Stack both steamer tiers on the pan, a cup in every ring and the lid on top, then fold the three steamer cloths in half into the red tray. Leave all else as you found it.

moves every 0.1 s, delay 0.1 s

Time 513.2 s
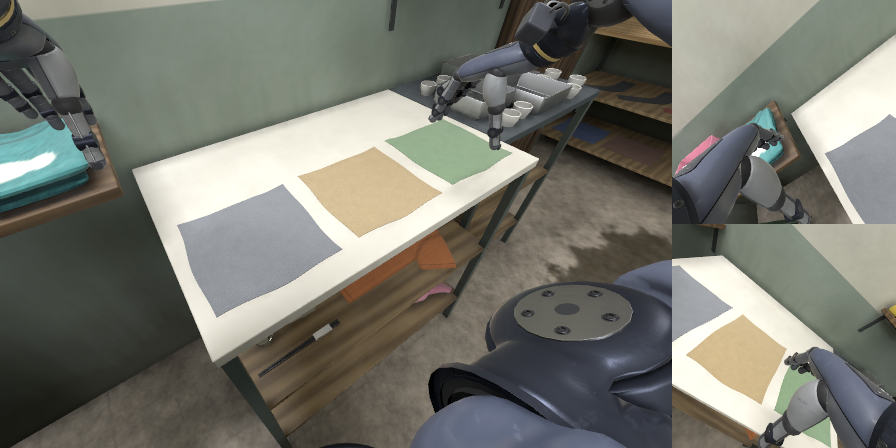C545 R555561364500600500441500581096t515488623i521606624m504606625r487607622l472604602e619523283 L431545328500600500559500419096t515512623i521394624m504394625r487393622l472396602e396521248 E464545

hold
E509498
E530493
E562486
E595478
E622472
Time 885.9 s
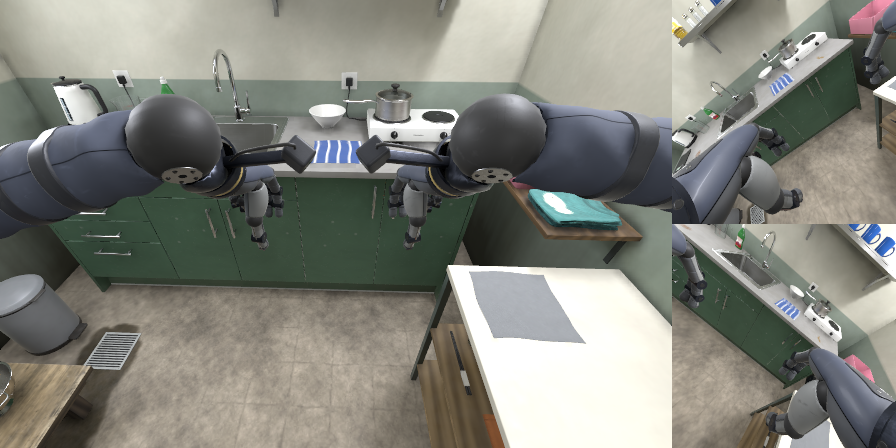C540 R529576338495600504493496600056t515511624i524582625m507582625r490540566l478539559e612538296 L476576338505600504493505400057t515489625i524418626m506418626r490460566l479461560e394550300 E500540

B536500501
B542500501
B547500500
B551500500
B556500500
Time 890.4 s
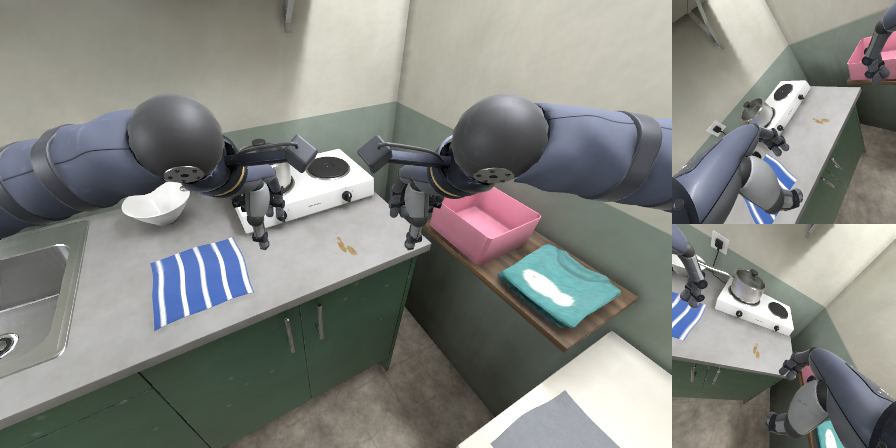C540 R529576338495600504493496600056t515511624i524582625m507582625r490540566l478539559e615538289 L476577338505600504493504400057t515489625i524418626m506418626r490460566l479461560e397550301 E500540

B500500418
L500499499 B500500417
B500500417
B500499416
B500499417
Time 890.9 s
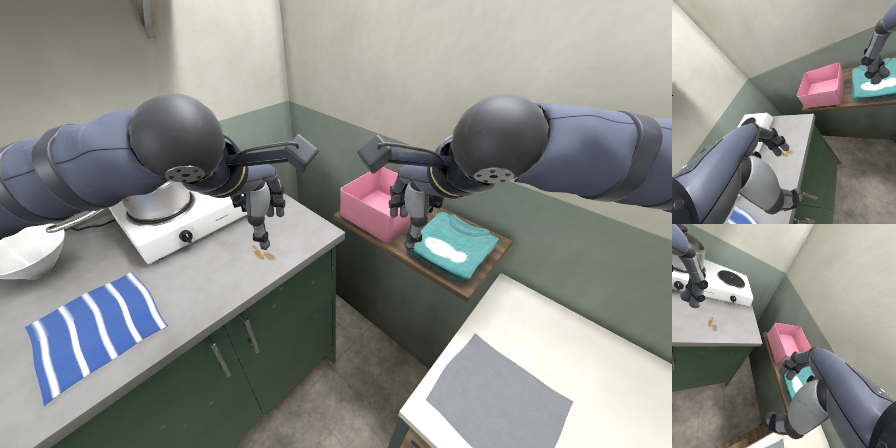C540 R529576338495600504493496600056t515511624i524582625m507582625r490540566l478539559e615538289 L476576338505600504493504400057t515489625i524418626m506418626r490460566l479461560e398550301 E500540

B500499418
B500499420
R500500499 B500499422
B500499425
B499499428
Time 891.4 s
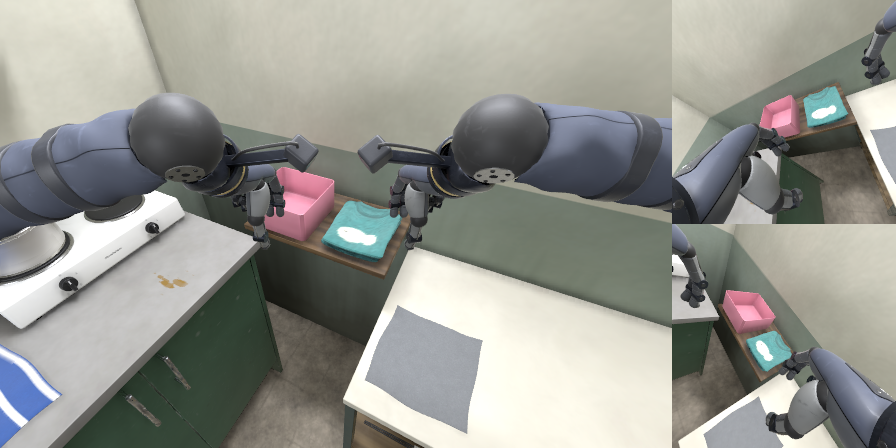C540 R529576338495600504493496600056t515511624i524582625m507582625r490540566l478539559e612538293 L476576338505600504493504400057t515489625i524418626m506418626r490460566l479461560e395550298 E500540

B499499432
B500499436
B500499441
L499500500 B500499446
R499500500 B500499450
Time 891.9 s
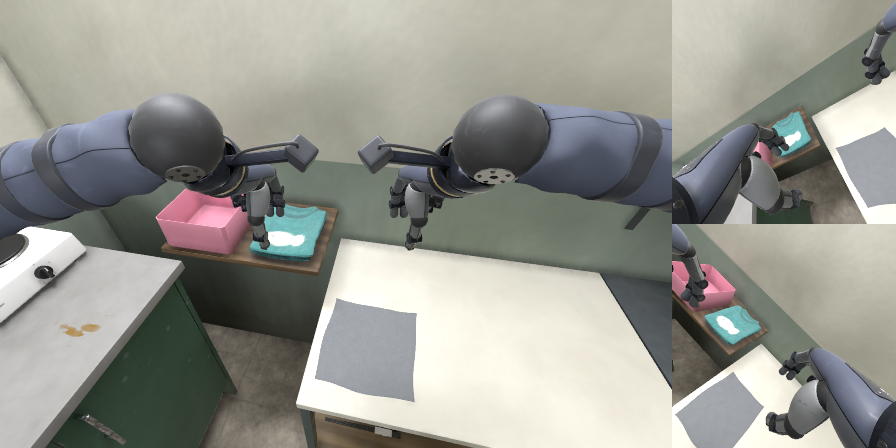C540 R529577338495600504493496600056t515511624i524582625m507582625r490540566l478539559e614538291 L476576338505600504493504400057t515489625i524418626m506418626r490460566l479461560e396550300 E500540

B500499455
B499499462
R499499500 B499499468
L499500499 B500499473
B500499479
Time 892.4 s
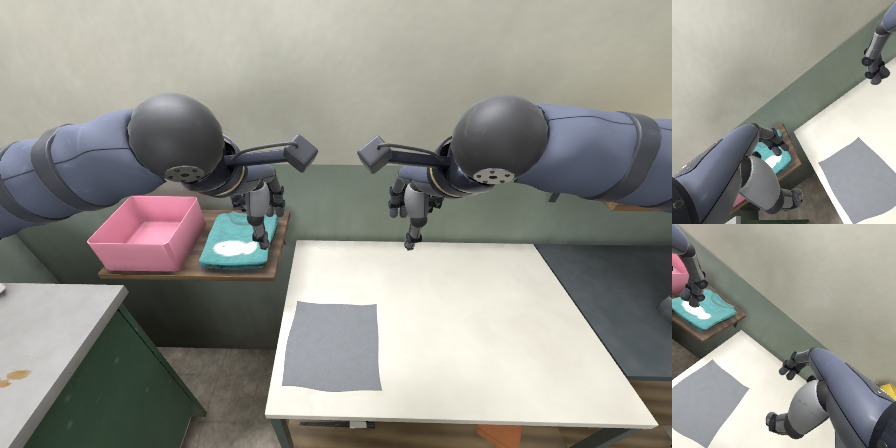C540 R529576338495600504493496600056t515511624i524582625m507582625r490540566l478539559e613538292 L476576338505600504493504400057t515489625i524418626m506418626r490460566l479461560e395550299 E500540

B500499487
R498500500 L498500500 B499499493
hold
R499500499
hold
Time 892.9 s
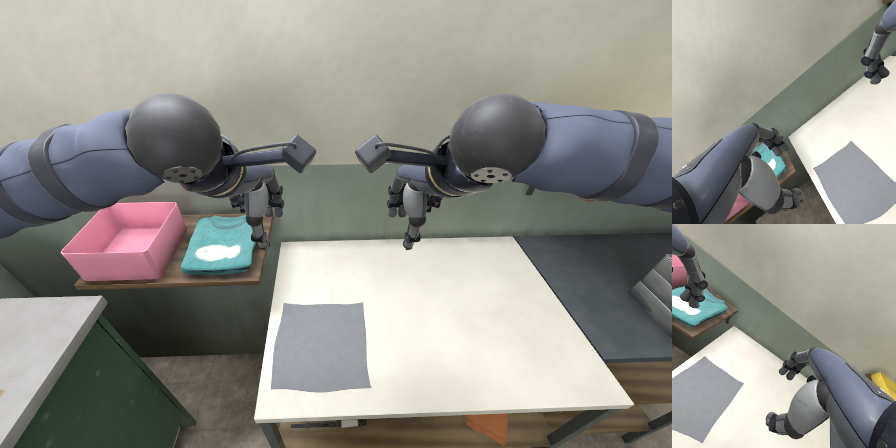C540 R528576338495600504493496600056t515511624i524582625m507582625r490540566l478539559e612538293 L476576338505600504493504400057t515489625i524418626m506418626r490460566l479461560e394550297 E500540

hold
hold
R498506501 L499506501 B500500500
R496513502500499500500 L498513502t500499500
R493520504 L497521504500501500500
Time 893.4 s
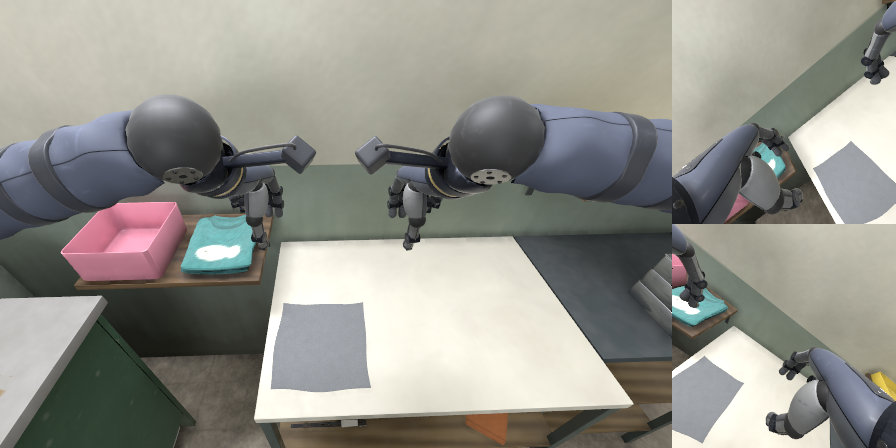C540 R528578338495600504493496600056t515511624i524582625m507582625r490540566l478539559e611539294 L475578339505600504493504400057t515489625i524418626m506418626r490460566l479461560e394552297 E500540

R492526506500499500500 L496526505t500498500m500501500
R491533507500499499500 L495533506499502501500t500499500
R490538507500498499500t500502500i500499500 L495538507
R489543507t500501500m500499500e491519510 L495543508500501500500i500501500
R490546507500499500500t500502500e491520509 L495546508500502500500i500500499m500501500e495521493
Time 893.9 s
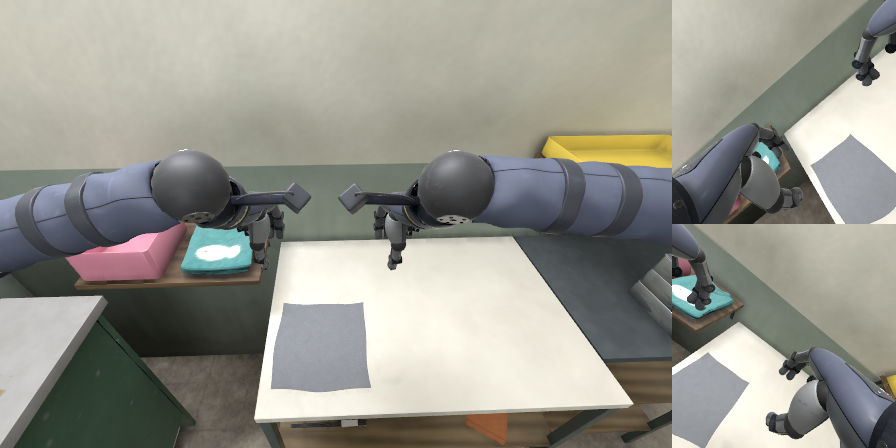C540 R523596342496600503490497599056t515512624i524582625m507582625r490540566l478539559e607548299 L473596342504600503491503400055t515488625i524418626m506418626r490460566l479461560e391562294 E500540

R490547507500498500500t500501500e490523509 L495548507i500501500e495519493
R491548506e490525508 L495548506500501500500
R492549505500499500500i500499500m500499500e490526507 L496548505500501500500t500499500i500501500e499514496
R493548505500499500500t500501500e490527505 L496548505500501500500e499521494
R493548504500499500500t500501500e490527504 L497548504e501525494
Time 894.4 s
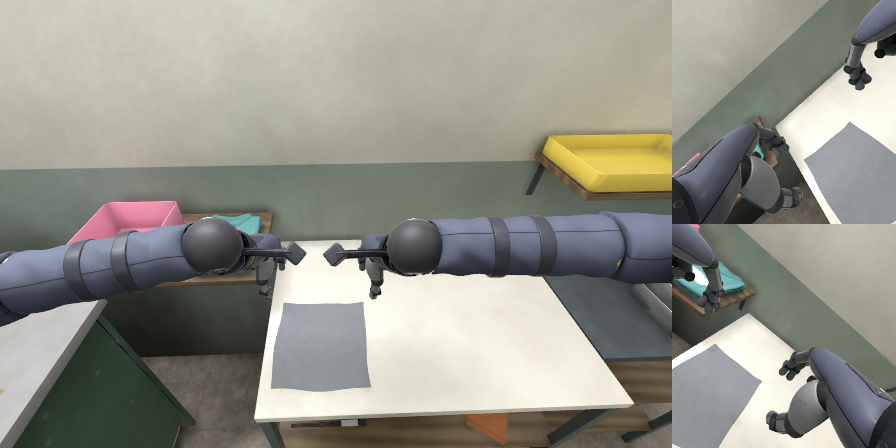C540 R518622345496600502488497599053t515513624i523581625m506581625r490540566l478539559e601562304 L471622346504600502488503401054t515488625i524419625m506419626r490460566l479461560e389573291 E500540

R494549503500499500500t500500501e489527503 L498549503500501500500
R496549503t500499500e490527501 L498548503
R498549502e491528499 L498549502
R499546501e491527498 L499547501
R499543500e491525498 L500543500
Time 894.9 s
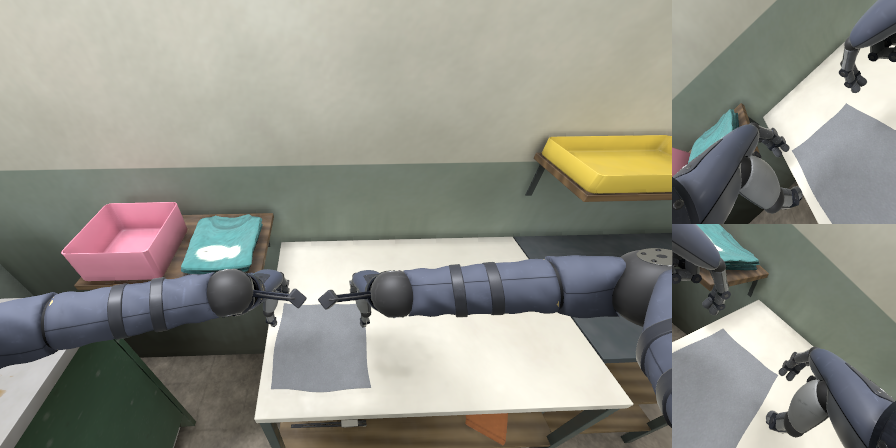C540 R516650347497600502486498599053t515513624i523581625m506581625r490540566l478539559e596577304 L470650347504600502487502401053t516487625i524419625m506419626r490460566l479461560e392585289 E500540

R500540500t500501500e492522497 L500539499
R500535500 L500535500
R500530500 L500530500
R500526499 L500526499
R500521499 L500521500
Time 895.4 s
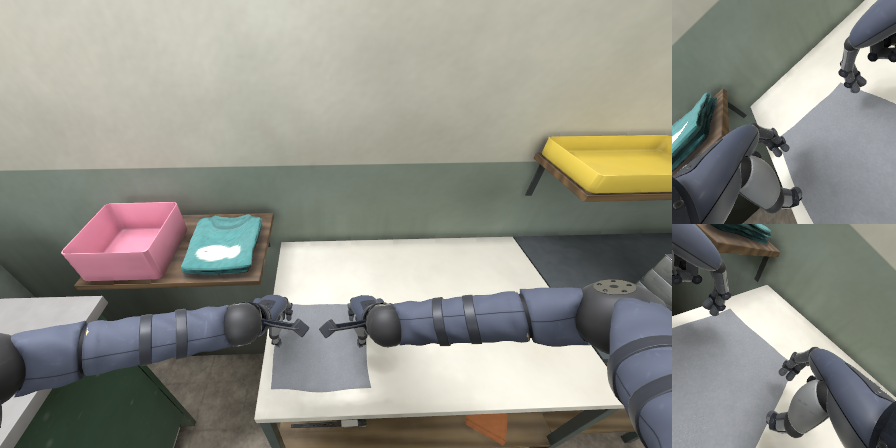C540 R516670347496600502486498599053t515513624i523581625m506581625r490540566l478539559e591588302 L470670347504600502487502401053t516487625i524419625m506419626r490460566l479461560e396594288 E500540

R500517500 L500517500
R500512500 L500512500
R500508500 L500508500
L499504500
hold
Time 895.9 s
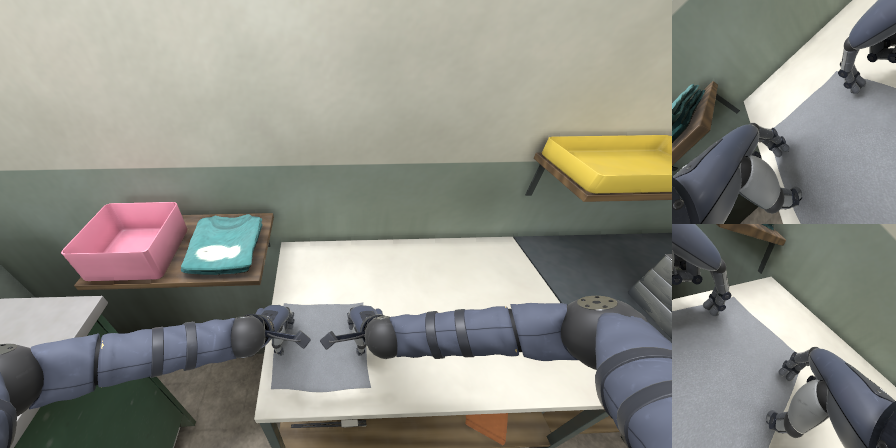C540 R515677347496600502486497599053t515513624i523581625m506581625r490540566l478539559e590592301 L469677347504600502487502401053t516487625i524419625m506419626r490460566l479461560e398598287 E500540

hold
hold
hold
R501500500
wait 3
R500502500499499500500e498497503 L501501500
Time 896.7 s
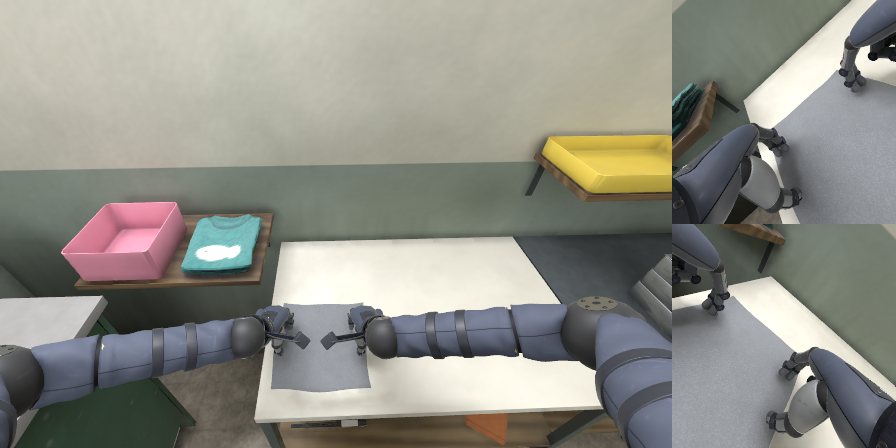C540 R516677347496600502486497599053t515513624i523581625m506581625r490540566l478539559e590592301 L469677347504600502487502401053t516487625i524419625m506419626r490460566l479461560e398598287 E500540

R500503500 L501503500499501500500
R500503501 L501504500
R500503500 L500503500
R500502499
L500501500
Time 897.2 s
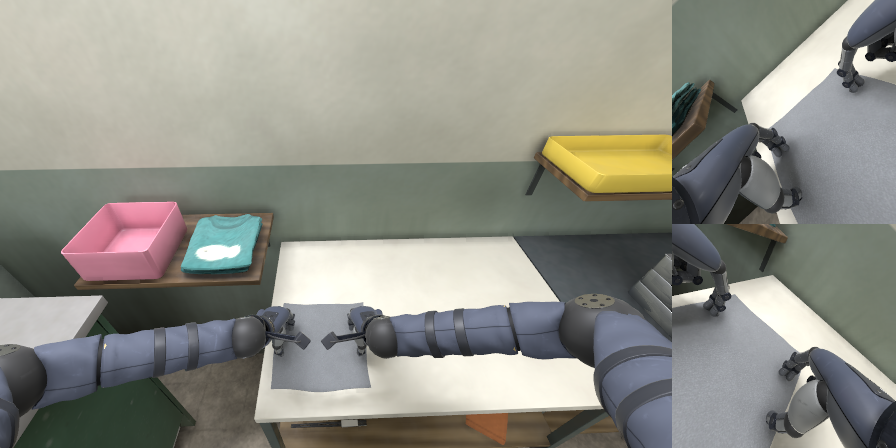C540 R516678347496600501486498599053t515513624i523581625m506581625r490540566l478539559e589591302 L470678347504600501486502401053t516487625i524419625m506419626r490460566l479461560e399598287 E500540

Lt499500500
Rt500499500
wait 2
Rt500503500i500499500m500499500r500500499 Lt500497499i500501500m500502499l500500499
Rt500508500i500496500m500496500r500501498l501500499 Lt500492499i500504500m500504499r500500498l500500498
Rt501514499i500493500m500493499r500500497l501500497 L500501500t500487499i499507500m500507499r500500497l501500497
Rt501515498i500493499m500493498r500500497 Lt501487499i499507500m500507499
Rt501513498i500492499m500493499r500500497 Lt501489499i500507499m500507499r500500497l501499497
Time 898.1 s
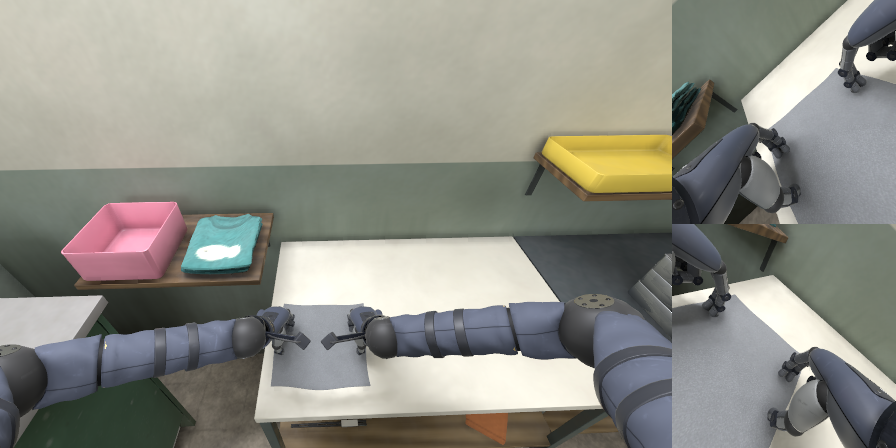C540 R516678347496600501486498599039t515522624i523576625m506576625r490540564l479539557e589592302 L470678347504600501486501401039t515479624i523424625m506424625r490460564l479461558e399598287 E500540

Rt500506499m500495500r500500497l501501497 Lt500494499i500505499m500505499r500500497
Rt500500501i500497500r500500497 Lt500499500m500503500l500500498
Rl500500498 Lt499502501r500500498l500500498
Rt499496501i500501501m500501501r500501500l500500501 Lt499504501i500499501m500499501r500499500l501500500
Rt499492501i500503501m500503501r500500503l500499502 Lt499506501i500497501m500497501r500500502l500500502
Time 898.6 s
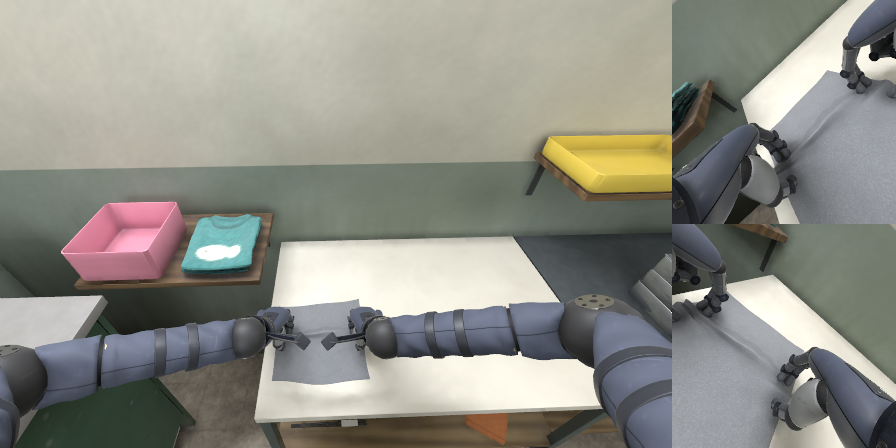C540 R516678347496600501486498599026t516530623i523570625m506570624r490540560l479539554e589592302 L470678347504600501486502401027t515472623i523430625m506430624r490460561l479460554e399598287 E500540

Rt499490501i500504501m500504501r500500504l500500505 Lt500508501i501496501m500496501r500500504l500501504
Rt500491501r500500504 Lt500507501r500500504l500501504
Rt500492501m500503501r500500502 Lt500506501r500500502
Rt500493501r500500502 Lt500505500r500500502
Rt500493501m500503501l500500501
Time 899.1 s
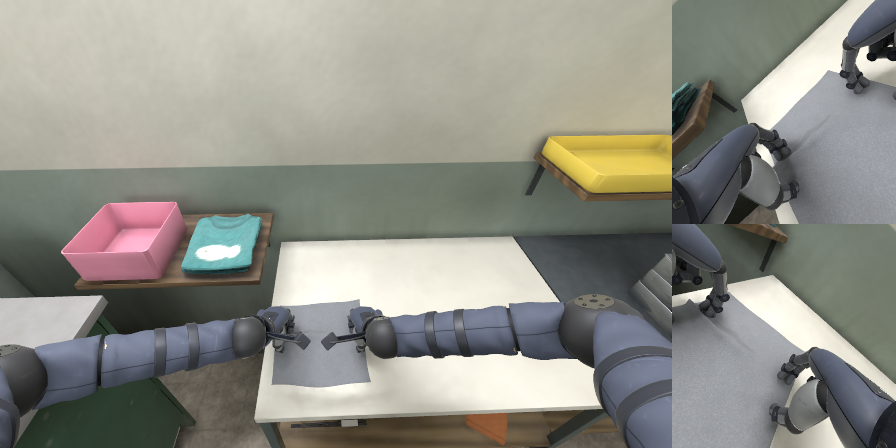C540 R516678347496600501486498599037t515522624i523574626m506573625r490540565l479539559e589592302 L470678347504600501486501401038t515479624i524426625m506426625r490460565l479461559e399598287 E500540

Rt500498500i500499499m500501500 Lt500501500i500501500
Ri500498500m500499500 Lt500493500i499503500m500502500r500500499
Rt500503500i500497500 Lt501488499i499505499m500504499r500500497l500500498
Rt501509499i500496500m500496499r500500498l500500498 Lt501485498i499506499m500506499
Rt501514498i500494499m500494499r500500497l501500497 Li500505499m500505499r500500497l501500497
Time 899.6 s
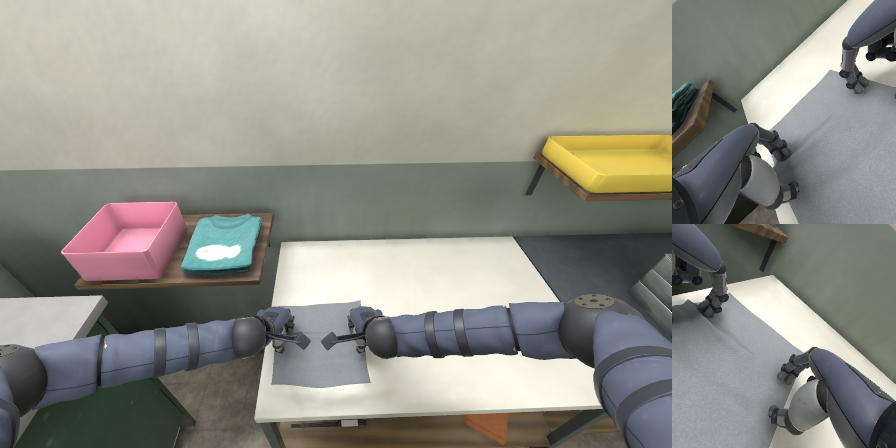C540 R516678347496600501486498599036t515521624i523571626m506573625r490540566l479539560e589592302 L470678347504600501486501401030t515474624i523430625m506429625r490460564l479461558e399598287 E500540

Ri500494499m500494499 Lt500496499r500500497
Rt500505499i500497499r500500497l501501497 Lt500501500l501499498
Rt500500501r500500497 Lt499503501m500500501r500500497l500500498
Rt499497501l500500498 Lt499504501i500499501r499499498l500499498
Rt499496501i500500501m500500501r499501498l500500498 Lm500499501r499498499l500499500
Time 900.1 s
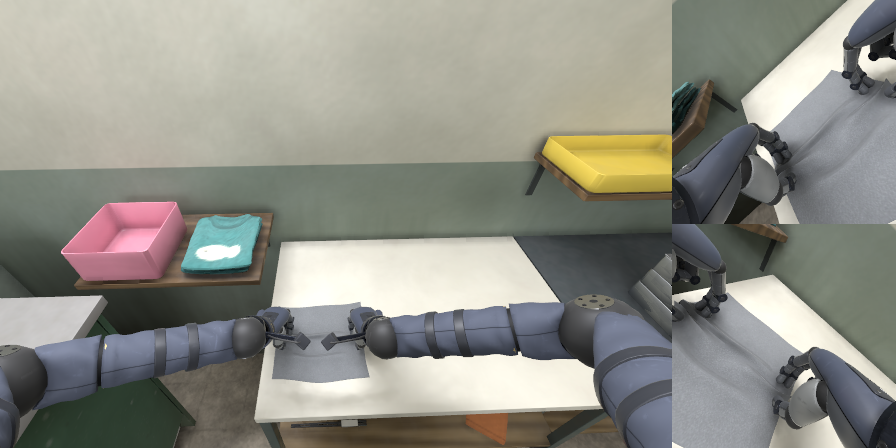C540 R516678347496600501486498599019t516533623i523566624m506567624r491540561l479540555e589592301 L470679347504600501486502401021t516469623i523433624m506433624r491460560l479461555e399598287 E500540

Rl500500499 Lr499499501l500500501
Rr499501501l500500501 Lr500500502l500500502
Lt500501501r500500503l500501502
Rt500498501r500500503l500499502 Lt500502501
Rl500499502 L501501500r500500502l500501502
Rt500498501r500500502 Lt500501500i500501500
Rl501500502 Lr500500501
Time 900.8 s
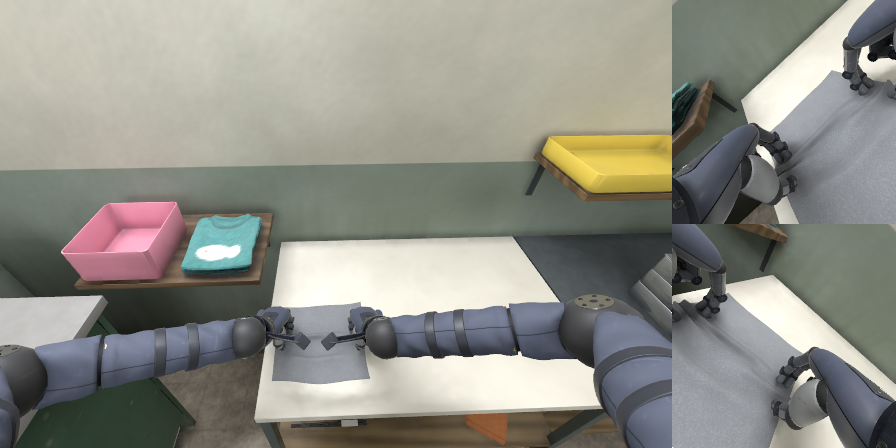C540 R516678347496600501486498599021t515530624i523566625m506566625r490541563l478539557e589592302 L470678347504600501486502401024t515471624i523432625m506432625r490459563l478461557e399598287 E500540

Rr500500501 Lr500500501
Rr500500501 L500501500
Ll501500501
R500500500
R500499500
R500497502t500498500i500501500r500500501
R500497504499500500500t500495500i500503500m500503500l500500501
R500498505t500492500i500507500m500507500
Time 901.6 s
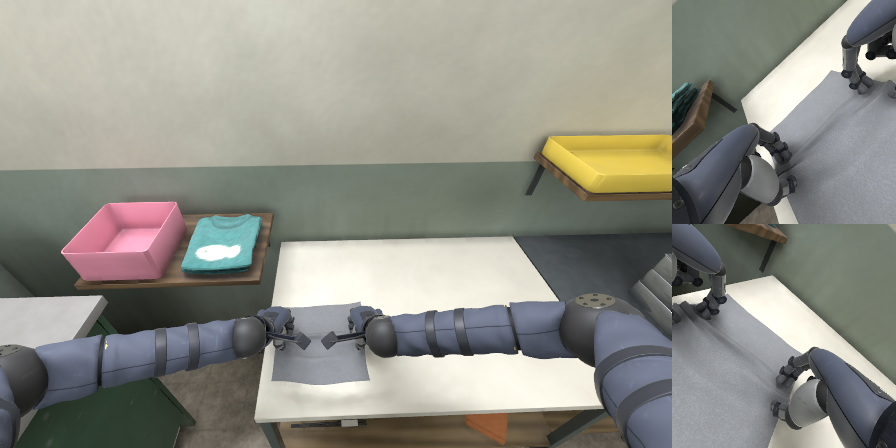C540 R516677348496600501486499599025t515527624i523567625m506567625r490541565l479539559e589591302 L470678347504600501486502401024t515471624i523433625m506432625r490459565l479461559e399598287 E500540

R500500505t500492500i500508500m500508500r500500501
R500501505
R499502503m500502500
R500503500
R500503499
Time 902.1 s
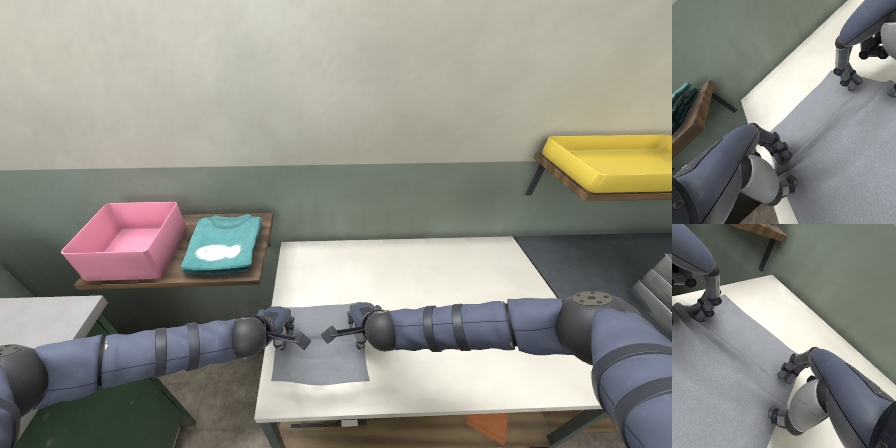C540 R516678350496600500486499599040t515520624i523575625m506575625r490541566l479539559e589591302 L470678347504600501486502401024t515471624i523433625m506432625r490459565l479461559e399598287 E500540

R500502500
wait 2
R500502501t500503500i500499500m500499500
R500502502t501509499i500496499m500497499r500500498l500500499
R500502503t501514498i500494499m500494499r500500497l501500497
R500502503t501514498i500494499m500494499
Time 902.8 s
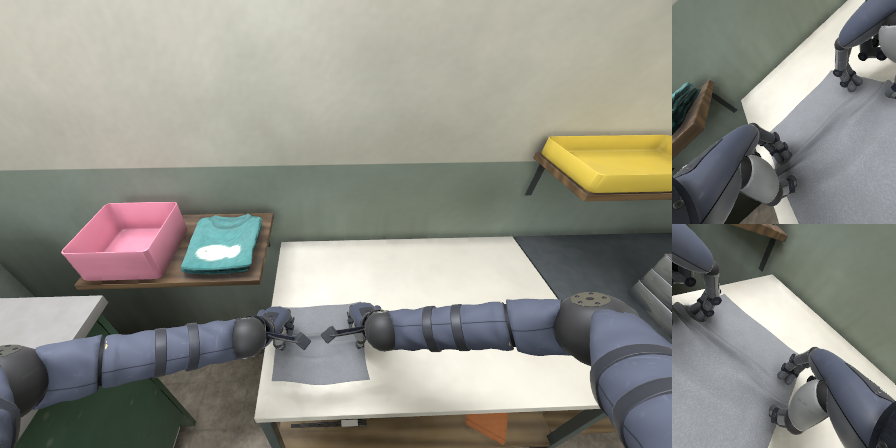C540 R515678351496600500485499599031t516526623i523571625m506572624r490541564l479539558e588591302 L470678347504600501486502401024t515471624i523433625m506432625r490459565l479461559e399598287 E500540

R500501503t500510498i499495500m500495499r500500497
R500501503t500507499i499495500m500495500r500500497l501500498
R500500503t500503500i500496500l500500498
R500500502t500499501i500499500m500499501r500500497l500500498
Rt500497501i501499500m500499500l500500498
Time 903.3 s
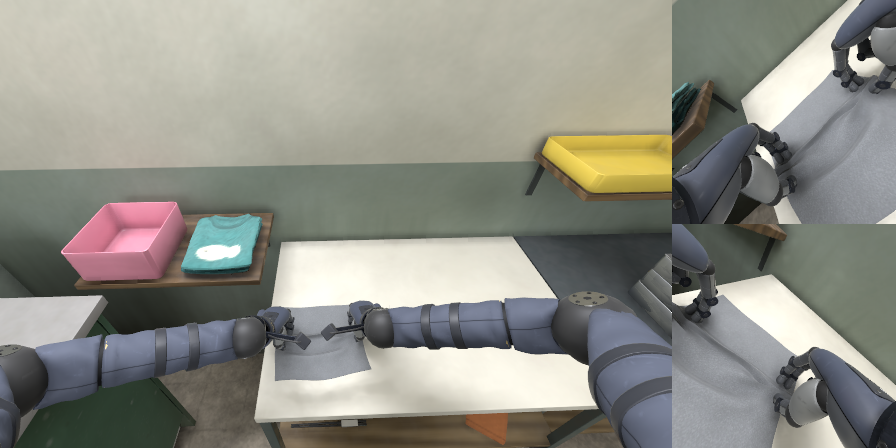C540 R515678352496600500486499599014t516536622i523564624m506564624r490540560l479539555e587591303 L470678347504600501486502401024t515471624i523433625m506432625r490459565l479461559e399598287 E500540

Rt499496502m500500501r500501498l500501498
Ri500500501l500501499
Rt499497501m500501501r500501501l500501501
Rl500500501
Rt500496500i500501500r500500502l500500502 L500501501t500502500i500499500r500500501
R500501501t500495501m500502501r500500502l501499504 Lt500502501
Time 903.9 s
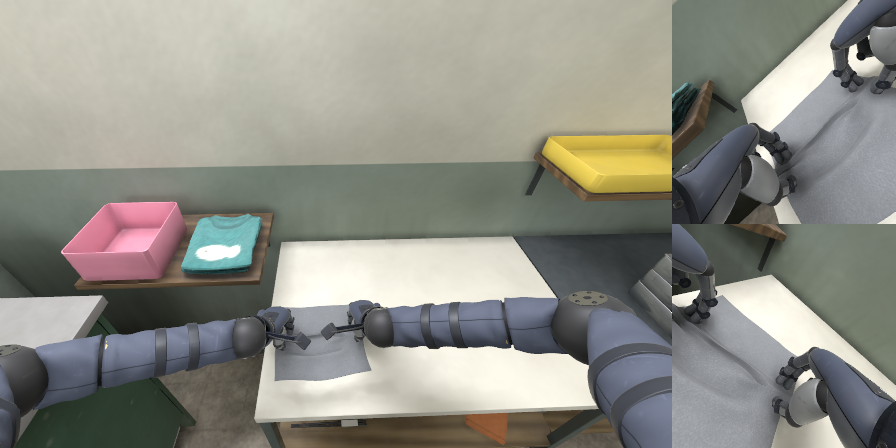C540 R515678352496600500486499599018t515532623i523565625m506564625r490541560l478540555e587591303 L470678347504600501486501401024t515472624i523433625m506432625r490459565l479461559e399598287 E500540

R500501502t500495501i501502500l500499504 L500501502t500503501l500500501
R500501502t500498501i500501500m500501501r500499505l500499504 Lt500500501i500502500m500502501
R500502502i500499500r500500502l500500502 Lt501496499i500503499m500502499
R500502502t500502500i500496500m500497500r500499504 L500502501t501490498i500506499m500505499r500500497l500500498
R500502502t500503500i500499500m500499500r500500502 L500502502t501485496i499508498m500507497l501500497
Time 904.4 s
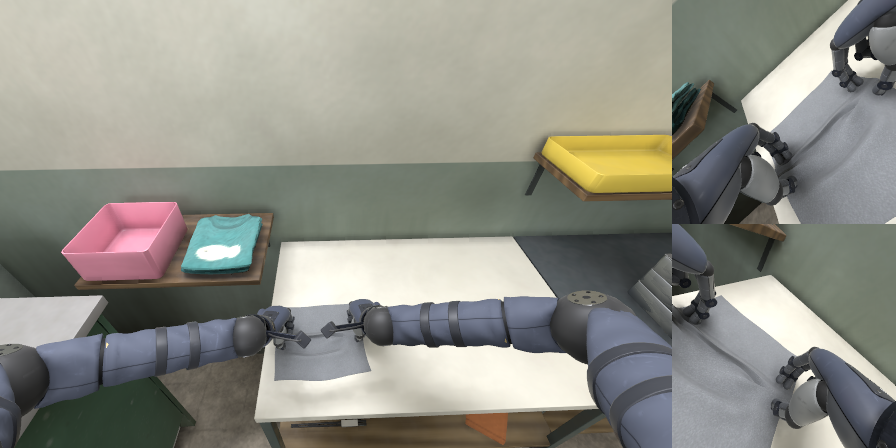C540 R515678353496600500486499599020t515529624i523565625m506564625r490541564l478539559e587591303 L470679348504600501486501401019t515469624i523435625m506435624r490459565l479461559e399598288 E500540

Rt501509498i500497499m500496499r500500499l500500499
Rt501514496i499495498m500494498r500500497l501500497 Lm500504499r500500497l501499497
R500502501t501513496 Lt500496499i500503500m500502500
Ri499496499r500500497 Lr500500497l500500498
Rt500504499i500498500m500498500r500500497l501500498 L500500501t501497499i500503500m500502500r500500497l500500498
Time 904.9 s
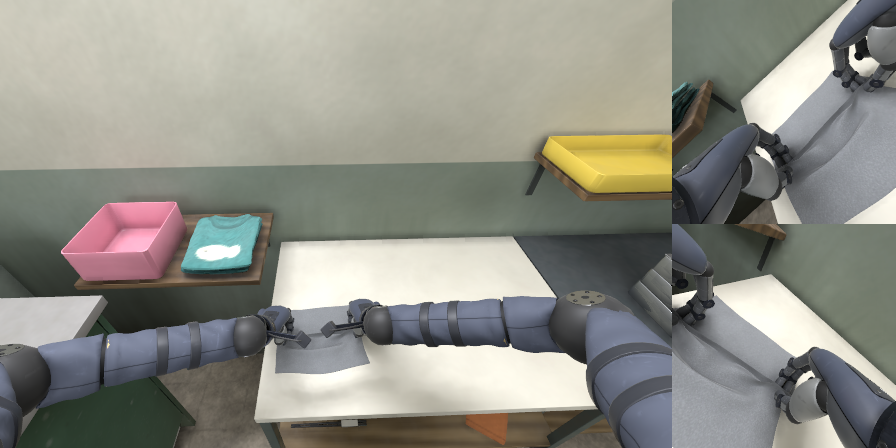C540 R515679353496600500486499599002t516542621i523559624m506558623r490540562l479539556e587591303 L470679348504600501486502401002t516458621i523442624m506441623r490460560l479461555e399598288 E500540

R500500500i500498500l500500498 L500500501t501496499i500503499m500503500l500500498
Rt500504499i500497500m500498500r500500497l500500498 Li500503499r500499497l500499498
Rt500505498m500497499l500500498 Lt500495499i500504499l500499498
Ri500496499r500501497l500501498 Lm500503499
Rt500506498m499496499l500501498 Lr499499499l500499499
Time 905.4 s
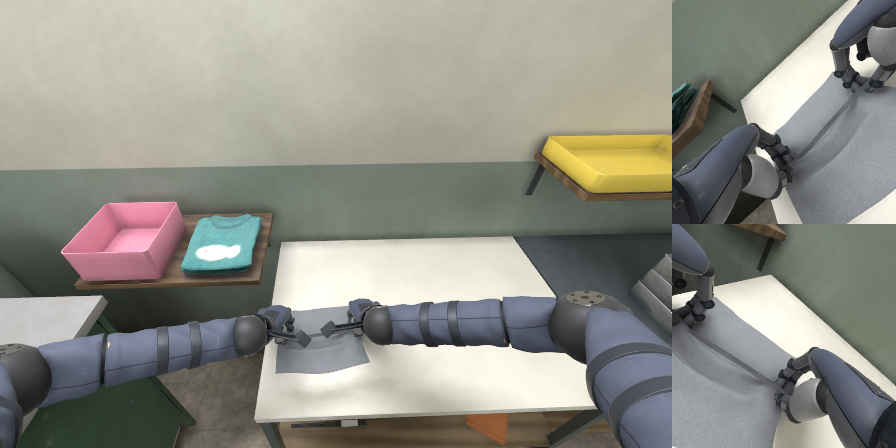C540 R515678353496600500486499599001t516542622i523558624m507558624r491541558l479540553e587591303 L470679348504600501486502401001t516458622i524442624m506442623r490459557l478459552e399598288 E500540

Lt500494498i499505499l500499499
Rr499501499l500501499 Lm499503499r500499499
Rr499501499l500501499 Lr500499499
hold
Rr500501499l500501499 Lt501493498m500504499
hold
Rr500501499
R500500500 L500500500t501492497i499506498
R500499500 L500499500
R500498500 L500498500
R500497501 L500497500
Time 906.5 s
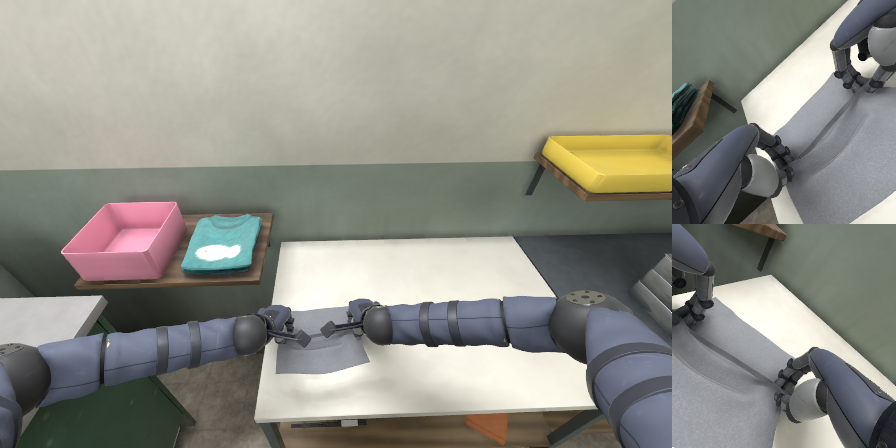C540 R515678353496600500486499599001t516541622i523558624m506557624r490543556l478542551e587591303 L470678348504600501486501401000t516458622i523443625m506443624r490457556l478458551e399598288 E500540

R500496501t500507498 L500496500
R500495500 L500495500
R500494500 L500494500
R500493500i499496499m500496498e500493503 L500493500
R500492500 L500493500
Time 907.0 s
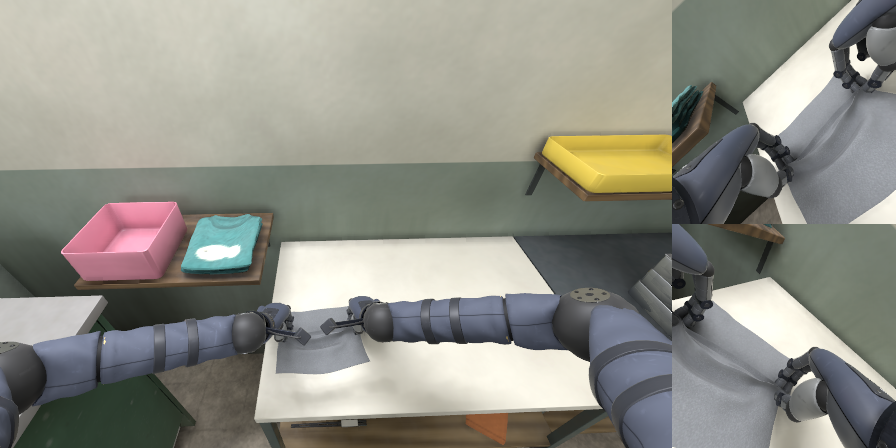C540 R515675353496600500486499599001t516542622i523558624m506557624r490543556l478542551e588589303 L470676348504600501486502401000t516458622i523443625m506443624r490457556l478458551e398597288 E500540

R500492500 L500492500
R501493500 L500492500e498494503
R500492500t500507498 L500492500
R500493500 L500494500
Rm500495498
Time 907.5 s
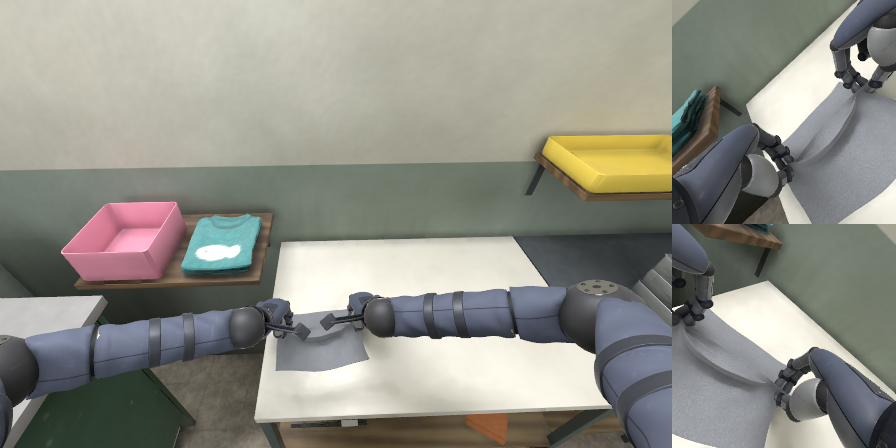C540 R515671353496600500486499599001t516542622i523558625m506557624r490543556l478542551e589587304 L470671348504600501486502401000t516458622i523443625m506443624r490457556l478458551e397594288 E500540

Rt500508497
Ri500495498
hold
hold
Ri499495499
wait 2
R500498500 L500497500
R500494500 L500494500
R500490500i499495498 L500491500
